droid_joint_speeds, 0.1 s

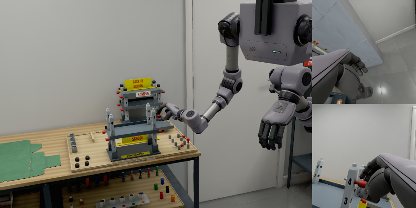R joints -23 12 83 -78 -85 145, 257 -524 1071, 30 -77 -57, -30 -64 71, 23, tips 14 28 124, 22 66 125, 5 66 125, -12 43 56, -28 40 52. L joints 13 12 127 11 -102 7, 480 310 1250, 0 0 -100, -100 0 0, 38, tips 15 -21 124, 23 -73 125, 5 -73 125, -13 -74 122, -34 -74 109. Torso joints 726. Base. Camera 1428 912 1738, -59 -74 -31, -77 63 -4

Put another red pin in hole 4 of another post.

[0.00, 0.00, 0.00, 0.00, 0.00, 0.00, 0.74, 0.009, -0.007, 0.000, 0.000, 0.009, 0.000, 0.000, 0.018, 0.000, 0.000, -0.003, 0.016, 0.001, -0.003, 0.016, 0.00, 0.00, 0.00, 0.00, 0.00, 0.00, 0.61, 0.000, 0.000, 0.000, 0.000, 0.000, 0.000, 0.000, 0.000, 0.000, 0.000, 0.000, 0.000, 0.000, 0.000, 0.000, 0.000, 0.000, 0.000, 0.00]
